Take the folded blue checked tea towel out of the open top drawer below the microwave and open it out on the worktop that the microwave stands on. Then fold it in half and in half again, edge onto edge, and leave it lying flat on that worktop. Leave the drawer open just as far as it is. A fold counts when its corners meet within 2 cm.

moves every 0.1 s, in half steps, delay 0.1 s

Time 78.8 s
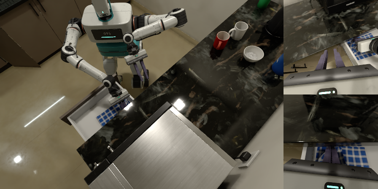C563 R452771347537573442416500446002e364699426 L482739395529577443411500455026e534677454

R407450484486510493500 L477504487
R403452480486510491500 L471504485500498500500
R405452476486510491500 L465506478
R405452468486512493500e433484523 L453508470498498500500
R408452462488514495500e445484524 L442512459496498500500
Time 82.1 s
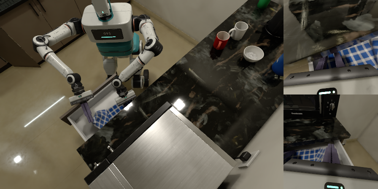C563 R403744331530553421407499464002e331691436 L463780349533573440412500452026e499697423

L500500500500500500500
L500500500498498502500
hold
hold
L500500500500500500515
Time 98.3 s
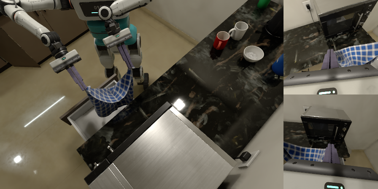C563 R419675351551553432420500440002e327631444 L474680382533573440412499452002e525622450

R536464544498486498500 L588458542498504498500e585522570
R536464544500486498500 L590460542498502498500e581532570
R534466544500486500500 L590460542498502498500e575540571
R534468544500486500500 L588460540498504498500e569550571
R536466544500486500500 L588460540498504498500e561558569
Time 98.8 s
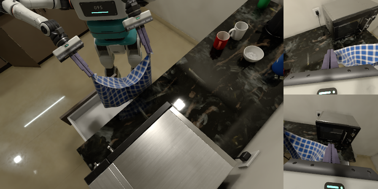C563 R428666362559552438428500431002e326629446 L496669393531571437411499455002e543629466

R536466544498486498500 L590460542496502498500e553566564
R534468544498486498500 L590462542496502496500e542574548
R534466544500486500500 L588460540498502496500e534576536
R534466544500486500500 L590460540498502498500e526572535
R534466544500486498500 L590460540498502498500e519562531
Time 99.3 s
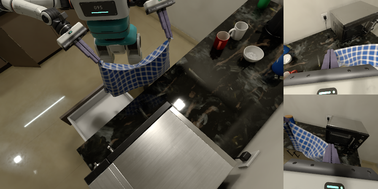C563 R438656375568551447439500421002e327626447 L523657406529569433409499459002e559653484

R534466544500486498500 L590460542498502498500
R532468539500488500500 L582464538498502498500
R519480525500492500500 L551478522498502498500
L518492507
hold
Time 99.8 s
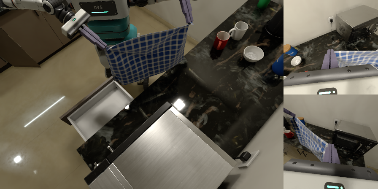C563 R446648385573550454447500415002e329625447 L543649415528567431407499462002e561663490

R498502498
hold
hold
hold
hold
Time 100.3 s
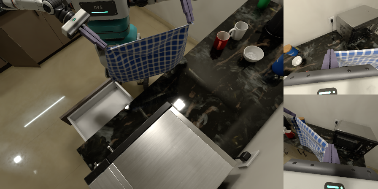C563 R446649385573550454447500415002e329625447 L543649415528567431408500462002e561662489

hold
hold
hold
hold
hold
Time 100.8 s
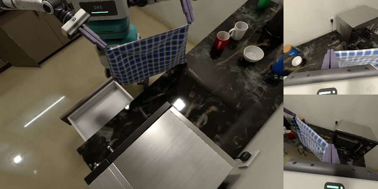C563 R446649385573550454447500415002e329625447 L542649415528567431408500462002e561662489

hold
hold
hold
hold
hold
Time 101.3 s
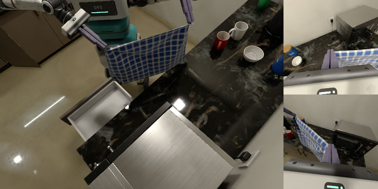C563 R446649385573550454447500415002e329625447 L542649415528567431408500462002e561662489

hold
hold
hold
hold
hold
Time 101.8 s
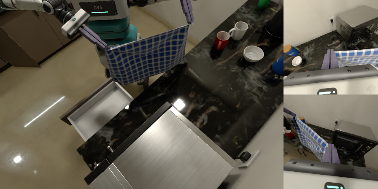C563 R446649385573550454447500415002e329625447 L542649415528567431408500462002e561662489

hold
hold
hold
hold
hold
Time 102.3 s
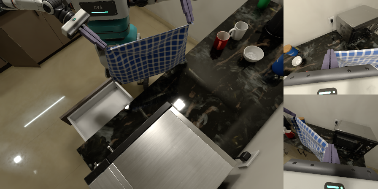C563 R446649385573550454447500415002e329625447 L542649415528567431408500462002e561662489

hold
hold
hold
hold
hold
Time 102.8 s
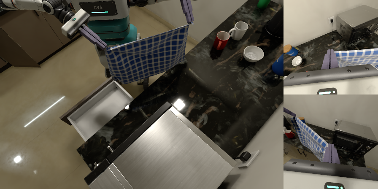C563 R446649385573550454447500415002e329625447 L542649415528567431408500462002e561662489

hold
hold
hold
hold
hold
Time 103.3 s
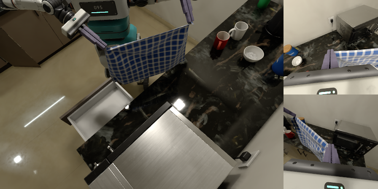C563 R446649385573550454447500415002e329625447 L542649415528567431408500462002e561662489

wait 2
Re497520488
Re495542472
Re495552468 L500500500
R500500500e501552468
Re505554468
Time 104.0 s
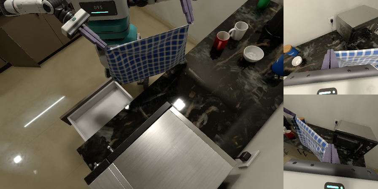C563 R446649385573550454447500415002e328635440 L542649415528567431408500462002e561662489

Re509554468
Re511554470
R502500502e517556471 L502500500
R529500529500490500500e525534477 L530500507500502500500
R561500563500478502500e535504484 L563500515498506500500
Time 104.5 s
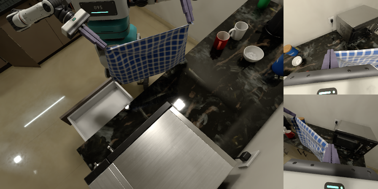C563 R446649386574550455448501415002e333649433 L543649415528567431407500462002e561664490

R578500584500474504500e547490484 L583500520498506500500
R582500588500472504500 L585500520498506498500
R578500584500470504500 L581500518498506498500e501528528
R576500583502470504500 L581500518498506498500
R576500585502472502500 L583500520498506498500
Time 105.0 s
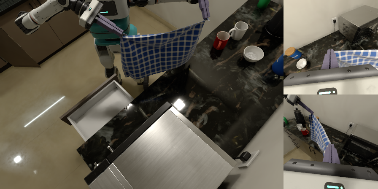C563 R467649408581553475471499404002e348646429 L565649420524566429405500468002e561673497

R576500585500472502500 L583500520498506498500
R576500585500468504500 L583500518498508498500
R574502583502466504500 L581502518498508498500
R571508577502468502500 L577508515498506500500
R565514569502472502500 L572514511500506498500
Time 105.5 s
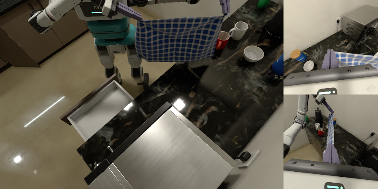C563 R489649432582557500501499400002e368645427 L588649425518565426403499476002e561675499

R546536540500484502500 L552536496500504498500
R526566505500494500500 L531564475e495534520
R508580466500502498500 L510578452e493542522
R495582440500506498500 L495580434e493534520
R489580425500516498500 L491580428502498500500e495520514
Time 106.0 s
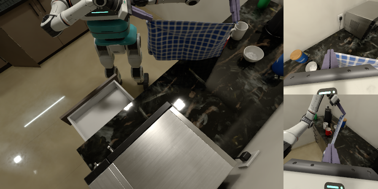C563 R498664434582557508510500400002e372655425 L598664419517565426402500478002e560683504

R489578423500526498500 L489578425502496500500e498510508
R489576421498528498500 L489576425502496500500e498506504
R490576419498526496500 L489576423502498502500e500498498
R487576421498524496500 L487574421502498502500e505486486
R487574421498524498500 L487574421502498500500e505484482
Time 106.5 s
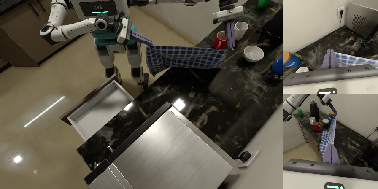C563 R495686413583554489488499401002e364666423 L596686398518567428403500476002e560682504

R487574421498522498500 L489574421502498500500
R489574421500522498500 L489574421
R488574419500522496500 L489574421502498500500
R487574421498522496500 L489574421502496500500
R487576421498522498500 L489574421
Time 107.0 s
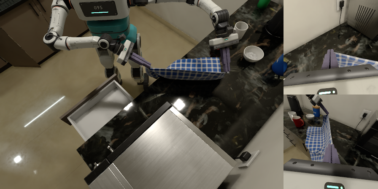C563 R492707391581551472467499406002e364678424 L593707376519569430403500474002e561673493

R487574421498524498500 L489574421502496500500
R488574419498526496500e508532508 L489574421e484464409
R488572419498528496500e525554515 L488572419502496502500e476484401
R487564427498526498500e529564519 L489568427502496502500
R489558437498522498500e529548517 L489562439502498500500
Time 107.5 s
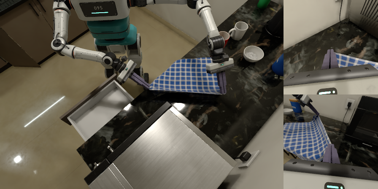C563 R489726371575549455449500414002e368689426 L591726357520570432404500471002e558665474

R490544450498514498500 L492544450
R494532460 L494534458
R496530464500504500500 L496532462
R496530464 L496530462502498500500
R494528462500504500500 L496528460
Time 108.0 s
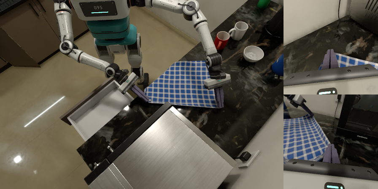C563 R487738358570547446439500421002e374696429 L589739343521571433404500471002e551669456

R494522460500506498500 L496524460
R495514474500506500500 L497516474
hold
R498500498 L500500500
hold
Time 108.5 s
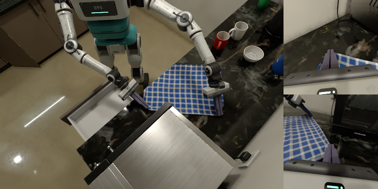C563 R486743350568547444437500423002e380696430 L587744335521572434405500470002e543675446

hold
hold
hold
R500500500
hold
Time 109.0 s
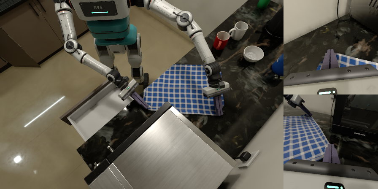C563 R486743350568547444436500423002e380695430 L587744335521572434405500470002e543675446

hold
hold
hold
hold
hold
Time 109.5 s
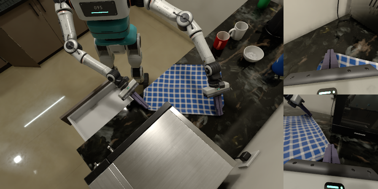C563 R486743350568547444436500423002e380696430 L587744335521572434405500470002e543675446

hold
hold
hold
hold
hold
hold
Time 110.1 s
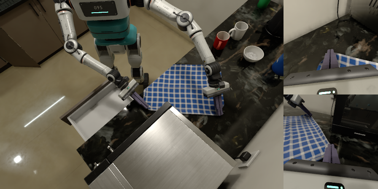C563 R486743350568547444436500423002e380696430 L587744335521572434405500470002e543675446

hold
hold
hold
R500498500500500500528
R500494500500500500532
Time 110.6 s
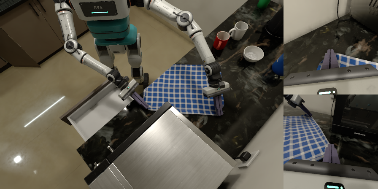C563 R486743350568547444437500423002e380696430 L587744335521572434405500470002e543675446

R498490500
R496484498
R480468497
R462452496
R448452500502504500500 L506500500498500500500
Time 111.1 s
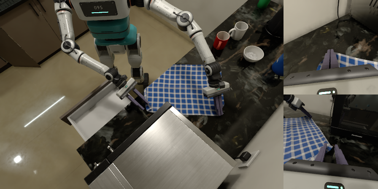C563 R481736349568547444436500423034e373693428 L588744335521572434405500470002e543675446

R446458508502510500500e438490491 L514500503496498500500
R441468513504522502500 L524500505492494498500
R433472517504532504500 L530500507490492496500
R425476521504536504500 L534500510488492495500
R421478523506536504500 L538500512488492495500
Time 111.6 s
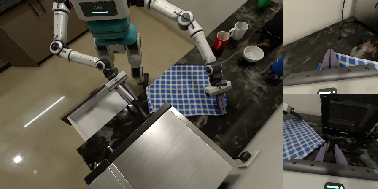C563 R463726353553550431421500439034e358695428 L594744337526566430406500465002e545676449

R413482524508528506500 L539500514490492496500
R405484526510518506500e436486505 L539500518494490498500
R399486526512506507500e418474508 L539500524500486500500
R397490527514496509500e409470516 L537500528502486502500
R395494527516492509500e405470526 L535500530502486500500
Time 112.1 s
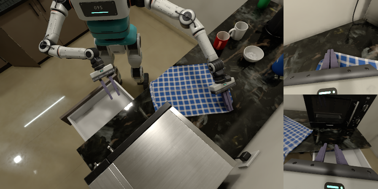C563 R437722360540559430413500450034e339691431 L605744343535563430411500455002e547676452

R397494527516492509500e408468532 L535500532502486500500
R397496529516490511500 L533500531504486502500
R397498529517488513500 L529502531506488504500
R395502531519488513500 L527502531506490502500
R394502533519488513500 L527500533506490502500
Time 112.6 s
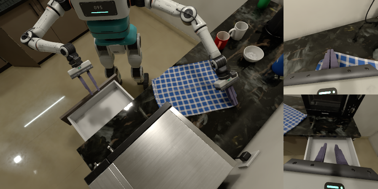C563 R407720368539572443418499443034e315682442 L613744352541566437417500445002e549673454

R396504535519486515500 L524500535506488504500
R396502535519486515500 L523500533504490504500
R394502533519488515500 L524502535504490502500
R402502532517488513500 L523500533504490502500
R441502519512492507500 L513500519504494502500
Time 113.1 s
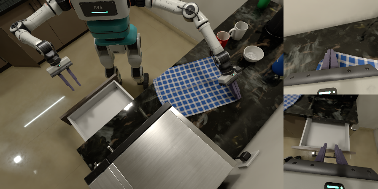C563 R379721378535585461426499433034e301676455 L620744361545570444422500437002e552671458

R482502505
hold
L500502500
hold
R500500500
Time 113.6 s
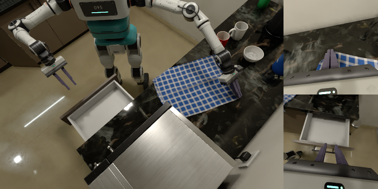C563 R376721379534586463427500432034e301676456 L621744362545571445423500436002e552671458

R500500500
L500500500500500500512
hold
L500498500500500500523
L500496500
L500496500500500500524
L500494500
L500490500
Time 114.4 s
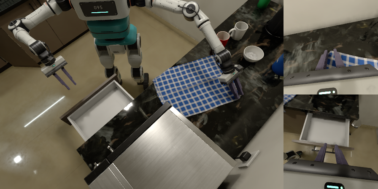C563 R376721379534586463426500432034e301676456 L620743362545571445423500436026e552671459

L490474504504502504500e507492514
Re500492500 L478456509508504506500e513484525
L457448514510506508500
L435454517512506509497
L417472520512506507500
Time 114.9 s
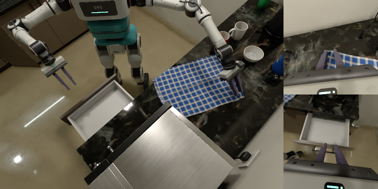C563 R376721379534586463426500432034e301675456 L613734364540576448421500439026e556665467

L403486524510506506500
L395494525508506506500
L393496525508504506500
L393498523510504506500
L393498523510506506497
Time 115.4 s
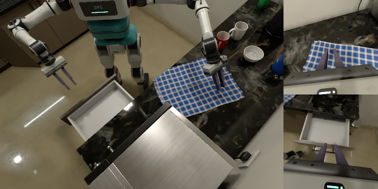C563 R376721379534586463426500432034e301675456 L589730370534581452418501443023e559665476

L393498525510506506500
L393498525510506508500
L393498525510506508500
L393498525510506506497e495488488
L393498525510506506500e495482484
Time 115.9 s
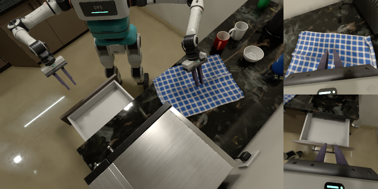C563 R376721379534586463426500432034e301675456 L557728377527587458415501447017e559664477

L393496525510506506500
L393498525510504506500
L395496523510504506497
L395496523510506506500
L397496523508506506500e480472459
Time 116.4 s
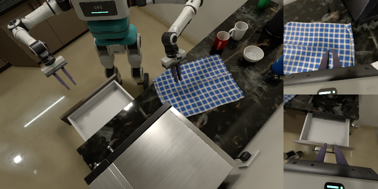C563 R376721379534586463426500432034e301675456 L527727384521591464413501451014e556659469

L429498519506504504500e485480471
L472498507
hold
L502500500
L500500500
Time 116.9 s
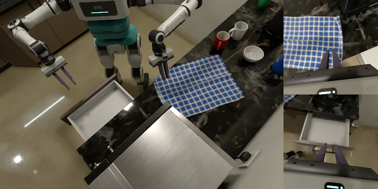C563 R376721379534586463426500432034e301675456 L515726387518593467411500454014e554657465

L484528499500508500500
L462566498500516500500
L458578498500518500500
L468566501500516502500
L478546495500512502500
